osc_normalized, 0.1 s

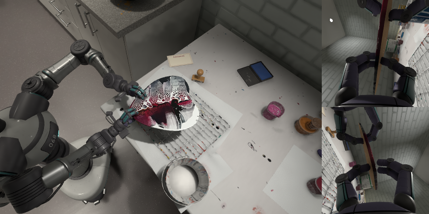R 443 79 204, 73 64 26, -19 -17 97, 10, tips 0 -14 85, 8 8 85, -8 7 85. L 464 132 203, 80 -53 26, 22 -14 -96, 0, tips 0 12 83, 8 1 85, -8 1 84. Camera 527 -203 793, -1 46 -89, 100 5 2

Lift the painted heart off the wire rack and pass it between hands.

[0.000, 0.000, 0.000, 0.000, 0.000, 0.000, 0.98, 0.000, 0.007, 0.000, 0.000, -0.009, 0.000, 0.000, -0.009, 0.000, 0.000, 0.000, 0.000, 0.000, 0.000, 0.000, 1.00, 0.000, 0.000, 0.000, 0.000, 0.000, 0.000, 0.000, 0.000, -0.006]
